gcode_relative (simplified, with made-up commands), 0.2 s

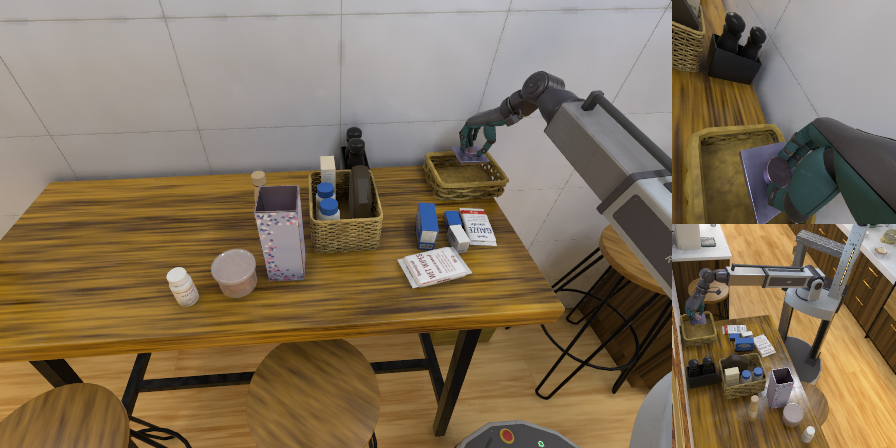R 675 -413 1098, 0 0 -100, 100 -8 0, 31, tips 16 26 121, 21 73 123, 4 70 122, -12 67 120, -28 69 108. Camera 411 494 1626, 47 -55 -69, -76 -65 0

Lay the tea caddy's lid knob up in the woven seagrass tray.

G91 G1 X-0.2 Y-0.8 Z-19.4 A0.0 B0.0 C0.0 S16.0
